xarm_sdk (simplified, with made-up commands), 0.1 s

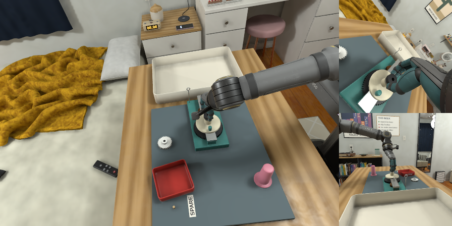R 582 52 111, 0 1 -100, 11 -99 -1, 22, tips 12 22 104, 20 57 105, 5 57 105. Base. Camera 669 484 634, 6 -66 -75, -99 7 -14
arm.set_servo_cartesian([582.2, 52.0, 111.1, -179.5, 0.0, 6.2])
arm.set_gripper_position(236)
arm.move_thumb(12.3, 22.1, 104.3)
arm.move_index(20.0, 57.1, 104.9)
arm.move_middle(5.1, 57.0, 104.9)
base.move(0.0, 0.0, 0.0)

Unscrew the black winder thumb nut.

arm.set_servo_cartesian([581.8, 51.7, 111.1, -180.1, 0.0, 38.7])
arm.set_gripper_position(79)
arm.move_thumb(15.3, 40.1, 98.3)
arm.move_index(19.0, 48.1, 102.9)
arm.move_middle(5.1, 49.0, 101.9)
base.move(0.1, 0.1, 0.0)
